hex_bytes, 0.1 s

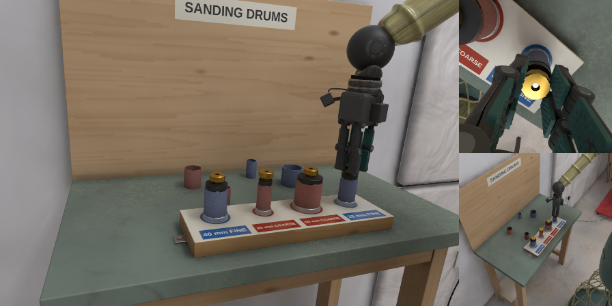R 272 196 681, 0 100 -1, 75 1 66, 25. Camera 1180, 1 27 96, 100 -5 0

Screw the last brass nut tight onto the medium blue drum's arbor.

7FF8018007FB809A93DB6
